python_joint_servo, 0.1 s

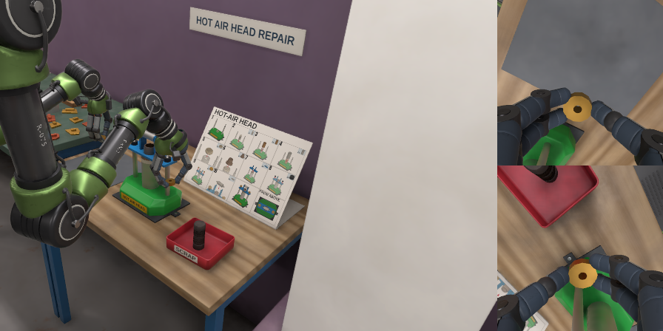R joints -19 -1 119 -28 -87 -140, 476 -137 159, 1 0 -100, -89 46 -1, 18, tips 0 -18 144, 12 17 146, -12 18 146. L joints -2 0 117 -18 -80 -156, 508 241 156, 0 0 -100, 90 43 0, 19, tips 0 18 145, 12 -18 146, -12 -19 146. Torso joints 672. Base. Camera -155 -822 706, 73 50 -46, 60 -79 10
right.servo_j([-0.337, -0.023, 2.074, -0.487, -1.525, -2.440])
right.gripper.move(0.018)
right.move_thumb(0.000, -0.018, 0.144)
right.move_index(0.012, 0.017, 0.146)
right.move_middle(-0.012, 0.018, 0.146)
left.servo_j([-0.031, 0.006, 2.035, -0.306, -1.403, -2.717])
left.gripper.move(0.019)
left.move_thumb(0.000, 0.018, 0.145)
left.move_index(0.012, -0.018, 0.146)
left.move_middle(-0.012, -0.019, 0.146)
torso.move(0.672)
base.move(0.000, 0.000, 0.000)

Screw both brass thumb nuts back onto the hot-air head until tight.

right.servo_j([-0.345, 0.072, 2.131, -0.455, -1.637, -2.557])
right.gripper.move(0.004)
right.move_thumb(0.000, -0.009, 0.141)
right.move_index(0.012, 0.010, 0.144)
right.move_middle(-0.012, 0.011, 0.144)
left.servo_j([-0.127, 0.089, 2.106, -0.373, -1.584, -2.669])
left.gripper.move(0.004)
left.move_thumb(0.000, 0.008, 0.142)
left.move_index(0.012, -0.010, 0.144)
left.move_middle(-0.012, -0.009, 0.143)
